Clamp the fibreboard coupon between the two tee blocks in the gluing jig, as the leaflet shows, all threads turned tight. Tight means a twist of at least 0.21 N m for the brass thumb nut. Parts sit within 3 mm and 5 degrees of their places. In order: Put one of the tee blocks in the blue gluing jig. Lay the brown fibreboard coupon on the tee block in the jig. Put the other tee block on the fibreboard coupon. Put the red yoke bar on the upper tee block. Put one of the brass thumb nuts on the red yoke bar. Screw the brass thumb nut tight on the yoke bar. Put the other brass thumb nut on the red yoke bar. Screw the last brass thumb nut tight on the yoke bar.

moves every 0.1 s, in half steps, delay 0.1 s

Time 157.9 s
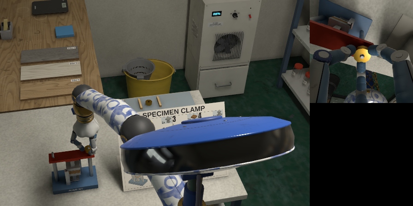C540 R447801542501600501600499493026t500480647i518512646m481511647e492718476

R500500502500572500500t500498500m499500500
R500500500t500498500i501501499m499499499
Rt500497500i502502500m498500499
Rt500497500i502502500
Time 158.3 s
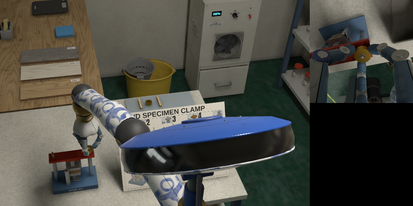C540 R447801543501600501582500443030t500478647i520512646m480512647e489719475

R500500500500492500500
R500500500500452500500t500498500
R500498500500408498500i500499500
R500498498500384498500
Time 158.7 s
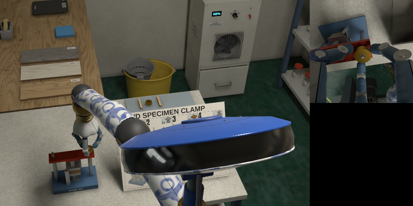C540 R447801543501600501589499455035t500475647i522513646m478512646e489719475

R502498500500380500500
R502498500500380500500
R502500500500380500500
R500500500500380498500
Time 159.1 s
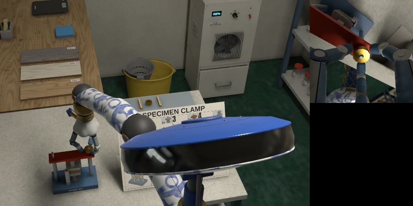C540 R447800542500600501593499538035t500474647i522512646m477513647e493718478

R502500500500380500500
R502500500500378500500
R500498498502378500500
R500500500502380498500
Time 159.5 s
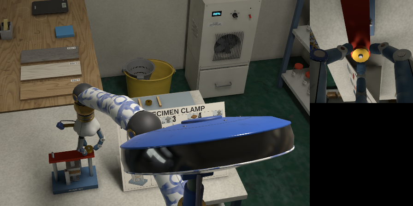C540 R447800542500600500530500595035t500474647i522512646m477513647e497718481

R500500500502380498500
R500500500502380498500
R500500500502380500500
R500500500500380500500e522506523
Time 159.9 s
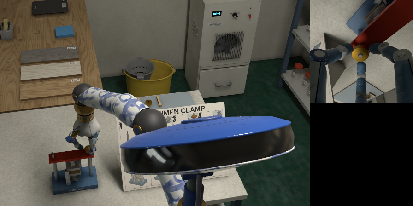C540 R447800542500600500446500584035t500474647i522512646m477513647e501718484

R502500500500380498500
R502500500502380498500
R500500498502380498500
R500500500502380500500
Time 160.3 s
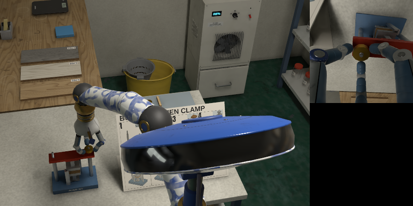C540 R447800542500600500401500513035t500474647i522512646m478513647e505719488

R500500500502380500500
R502500500502380500500
R500500498502380498500
R500500500502380498500
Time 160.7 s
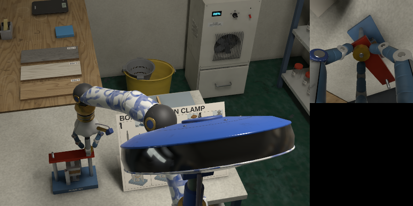C540 R447800542500600500427500432035t500474647i522512646m477513647e508720492

R502500500502380500500t500503500i498499500m502499500
R502500500502378500500t500505500i496498500m504498500e522516523
R500500498502386500500t500505500m504498500
R500500500502428500500t500505500i496498500m504498500
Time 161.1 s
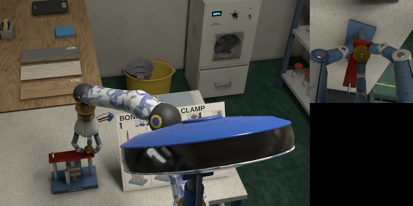C540 R447800542500600500506500400031t500477647i520512646m479512647e512723496

R498500500500474500500t500502500i500499500m501500500
R500500498500496500500t500505498i496497498m506498498
Rt500508496i492494496m510495495
Rt500510495i489493494m512494494
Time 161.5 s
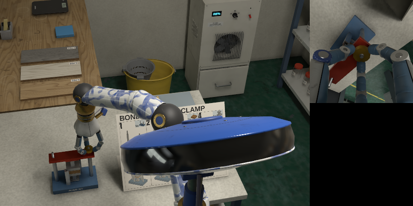C540 R447800542500600500537500407028t500479647i519511647m481511647e513724498

R500498500500508500500i490494495m511495495
R500498500498548500500
R500498500498594500500
R500498498498616500500
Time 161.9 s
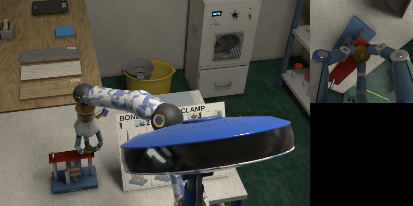C540 R447800543500600500524500403026t500479647i518510646m482511646e513724497

R500498498498620500500
R500498498498620500500
R500498498498622500500m509493495
R500498498498622500500
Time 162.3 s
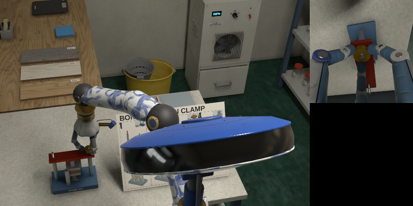C540 R447801542500600500443500418026t500479646i519510646m482511646e509721493

R500498498498620500500
R498496500498620500500
R498496500500620500500
R498498500500620502500
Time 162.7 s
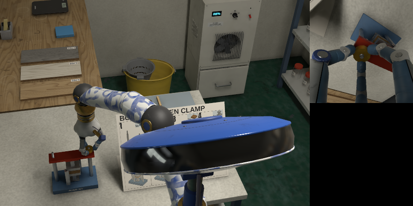C540 R448801542501600499400501492026t500479646i518510646m482510646e505719489

R498498500498620502500i489496495m509494496
R498496500498622502500
R498496500498622500500
R498496500498620500500
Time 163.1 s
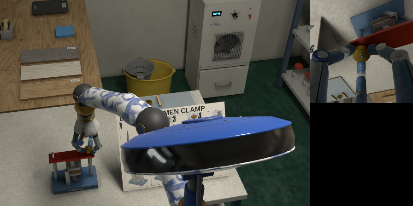C540 R448801542500600499430501572026t500479647i518510646m482510646e502718485

R498498502500620502500e488498489
R498496500500620502500
R498496500500620502500
R498498502498620502500
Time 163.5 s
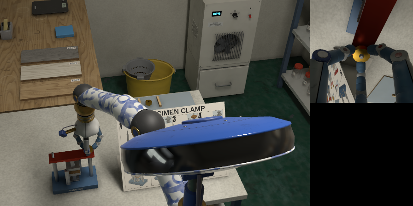C540 R447801542500600499510501599026t500479646i518510646m481510646e499718482

R498496502498622502500
R498496502498622500500
R498496502500620500500
R500498500500620502500
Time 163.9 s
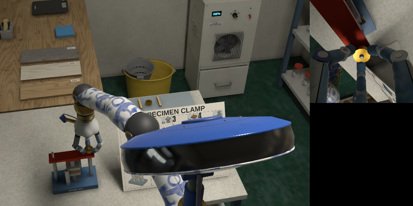C540 R447801542500600499583500555026t500480646i517511646m481511646e494718479

R500498500500620502500t500506498i493496497m508494496
R500496500498620502500t500502499i497498499m502498499
R500496500498612500500t500499500i500501500m499500500
R500498500500572500500t500498500i500501500m498500500
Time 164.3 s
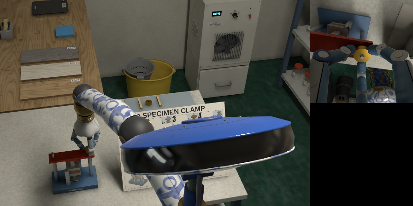C540 R447801542500600500596500472027t500480646i519511646m481512646e491718476

R500500500500528500500t500498500i500501499m498500500
Rt500497500i501502499m498500500
R500500500
R500500498500492500500
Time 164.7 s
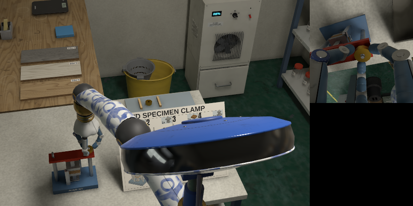C540 R447801542500600500582500443031t500477646i521512646m479512647e489719475

R500500498500452498500i499501500
R502500500502408498500
R502498500502384498500t500499500i499499500
R502498500502380498500i500499500
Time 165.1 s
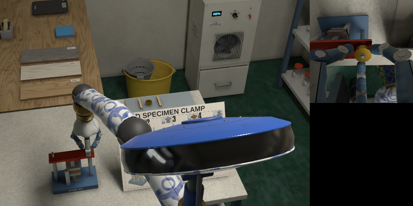C540 R447801542500600500596500473033t500476646i521514646m478512647e490719476

R500498500502378498500i501499500
R500500500502378500500
R500500500500380500500i501500501
R502500500500380498500
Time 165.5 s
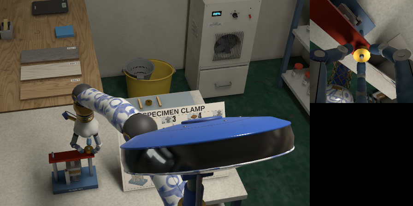C540 R447801542500600500582500557034t500475646i521513646m478512647e494718479

R500500500502380498500
R500500500502380498500
R500500500502380498500
R502500500500378498500e524502521
